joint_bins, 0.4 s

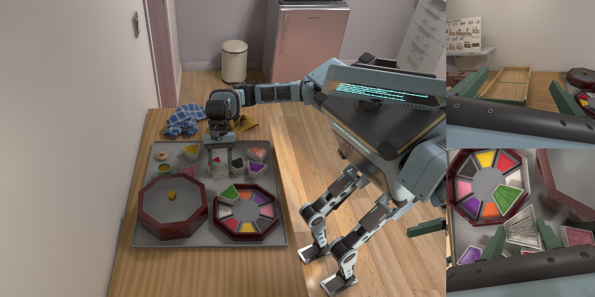R joints 100 44 -52 98 -93 87 -22, 575 -189 106, 17 45 -88, 94 -35 0, 56. L joints 35 63 57 129 -96 68 -7, 430 453 388, 97 -25 -7, -26 -92 -30, 110. Torso joints 323. Base. Camera 954 577 970, -34 -66 -67, -89 45 0

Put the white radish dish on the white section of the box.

140 80 111 101 101 122 160 117 128 128 128 128 128 128 128 255 128 128 128 128
